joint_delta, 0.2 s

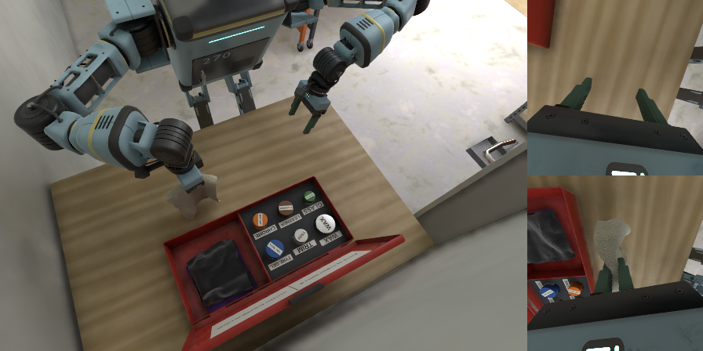R joints 116 55 -78 109 -86 101 135, 476 -279 987, -3 0 -100, -99 -16 3, 11. L joints 140 46 -120 135 89 -50 -4, 377 121 919, 8 -34 -94, -100 -3 -8, 80. Torso joints 403. Base. Camera 838 -279 1690, -38 24 -89, 44 90 5

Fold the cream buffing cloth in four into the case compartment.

R500504499474498507538496 B500500500
